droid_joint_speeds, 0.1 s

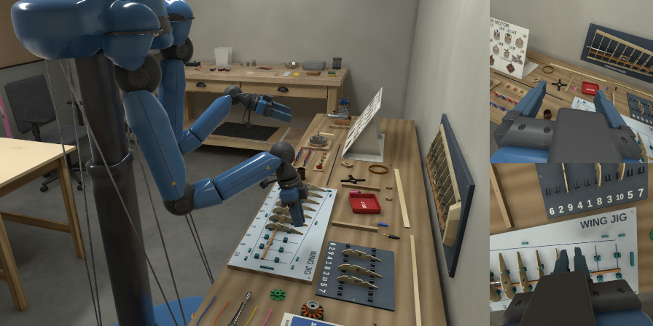R joints -20 6 108 -8 -101 33, 492 -103 96, 24 -6 -97, -27 -96 0, 14. L joints 33 -15 144 34 -66 -28, 467 330 310, 94 0 -34, 0 -100 0, 94. Torso joints 732. Base. Camera 403 -1171 752, -7 92 -40, 100 6 -2

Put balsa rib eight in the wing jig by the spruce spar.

[0.51, 0.36, -0.40, 0.12, 0.10, -0.47, 0.85, -0.01, 0.00, 0.00, -0.01, 0.00, 0.00, 0.00, 0.000, 0.000, 0.000, 0.00]
